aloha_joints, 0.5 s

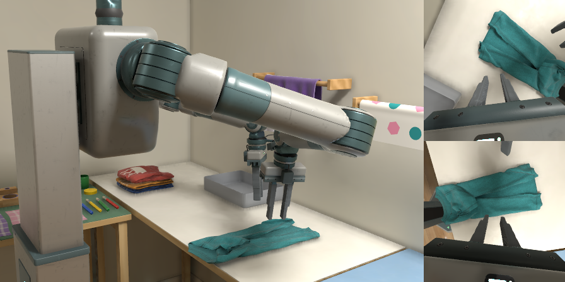R joints 71 29 -95 103 73 -73 6, 548 -69 116, -2 14 -99, 94 -34 -6, 34. L joints 71 28 -91 89 74 -76 13, 629 120 112, 1 -7 -100, -75 -66 4, 35. Torso joints 819. Base. Camera -386 -1113 631, 54 82 -20, 83 -55 1
[1.234, 0.493, -1.592, 1.546, 1.297, -1.320, 0.224, 0.27, 1.234, 0.505, -1.655, 1.791, 1.272, -1.268, 0.097, 0.27, 0.819, 0.000, 0.000, 0.000]

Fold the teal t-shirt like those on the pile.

[1.224, 0.407, -1.574, 1.358, 1.372, -1.253, -0.292, 0.27, 1.243, 0.419, -1.634, 1.483, 1.373, -1.217, -0.337, 0.27, 0.819, 0.000, 0.000, 0.001]
